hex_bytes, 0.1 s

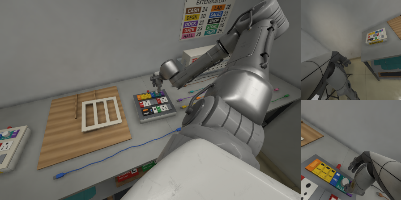R 43 542 635, -2 100 1, -27 -1 96, 46, tips 14 20 135, 26 82 136, 7 82 136, -11 44 71. L -622 332 -311, 0 100 0, 79 0 -61, 104, tips 9 10 133, 25 -112 135, 6 -113 135, -11 -113 131. Base. Head -52 46. Camera 642, 0 72 70, 100 0 0

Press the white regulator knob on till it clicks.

81086D80A7E27F98005FA7F97D77F380082B7F47F382B7F4800800800800800800800800800000800800800800800800800800800800800800800800800800800
